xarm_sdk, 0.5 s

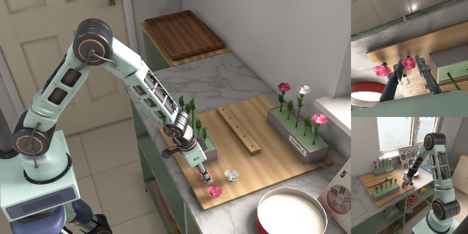R 521 -126 42, 32 0 -95, 2 100 0, 40. Base. Camera 157 -936 1042, 25 73 -64, 93 -36 -6
arm.set_servo_cartesian([520.8, -126.1, 41.7, 179.8, 18.7, 178.6])
arm.set_gripper_position(244)
base.move(0.0, 0.0, 0.0)

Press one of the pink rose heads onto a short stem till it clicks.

arm.set_servo_cartesian([517.3, -104.0, 94.9, 179.9, 18.7, 178.6])
arm.set_gripper_position(233)
base.move(-0.1, 0.0, 0.0)
